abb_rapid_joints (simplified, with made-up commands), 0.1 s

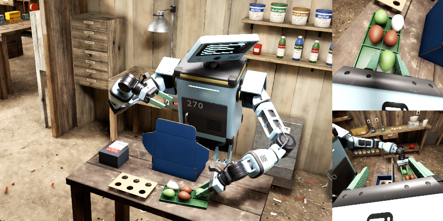R joints 78 36 -31 105 -63 75 -37, 442 -81 390, -9 94 -32, 99 12 7, 110. L joints 68 41 -62 82 -78 55 -58, 550 151 32, 15 -73 -67, -98 -20 1, 41. Torso joints 481. Base. Camera 1866 527 1032, -84 -36 -40, -41 91 4
T_ROB_R: MoveAbsJ [77.9,36.0,-31.3,104.9,-62.7,74.8,-36.9], v10, fine, tool0;
T_ROB_R: g_MoveTo 110.0;
T_ROB_L: MoveAbsJ [67.7,41.4,-62.3,81.6,-78.2,54.9,-57.9], v10, fine, tool0;
T_ROB_L: g_MoveTo 41.1;
Set_torso [480.7];
Set_base [0.0,0.0,0.0];

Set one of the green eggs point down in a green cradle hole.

T_ROB_L: g_MoveTo 38.3;
Set_base [-0.1,-0.1,0.0];
